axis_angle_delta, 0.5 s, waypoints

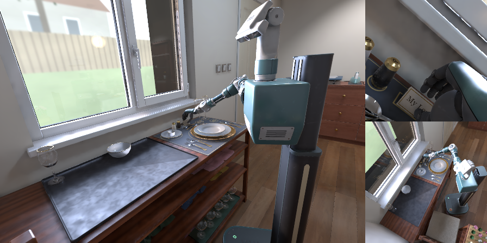R 484 -665 805, 39 -17 -90, 83 -36 43, 27, tips 15 26 124, 21 68 125, 4 68 125, -13 69 121, -27 70 109. Base. Camera 223 689 1245, 20 -93 -31, -98 -19 -7

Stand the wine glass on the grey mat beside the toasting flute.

position: -1.2 3.7 14.6; rotation: -0.31 0.63 0.72 11.9; gripper: 2.8; thumb: 0.0 0.0 0.0; index: 0.0 0.0 0.0; middle: 0.0 0.0 0.0; ring: 0.0 -0.1 0.0; little: 0.0 0.0 0.0
base: 0.0 0.0 0.0
